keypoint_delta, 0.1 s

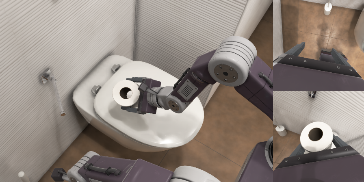R 4 921 622, -60 63 48, 15 -51 85, 94. L -95 856 189, -8 99 -8, 59 11 80, 110. Camera 1075, 3 82 57, 100 -4 0

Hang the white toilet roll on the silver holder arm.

R483487458514508503465485478 L500500500500500500500500500
